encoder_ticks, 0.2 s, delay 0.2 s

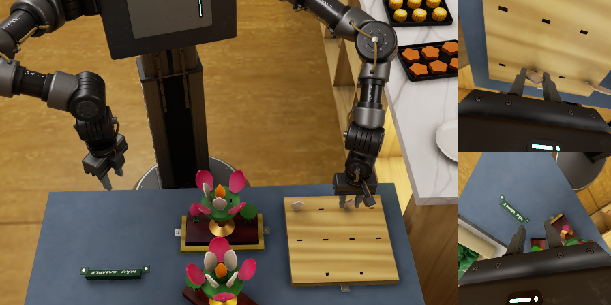R joints 107 33 -116 121 -68 4 129, 452 -232 265, 0 1 -100, -72 69 1, 38. L joints 80 37 -122 71 -51 4 -66, 548 395 44, -1 0 -100, -23 -97 0, 32. Torso joints 866. Base. Camera 1326 -139 1382, -61 14 -78, 25 97 -2
3270,2428,723,3422,1274,2096,3513,38,2953,2471,658,2854,1466,2094,1295,32,866,0,0,2048

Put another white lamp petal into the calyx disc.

3270,2429,723,3423,1274,2096,3513,38,2967,2477,661,2872,1453,2092,1301,25,866,0,0,2048
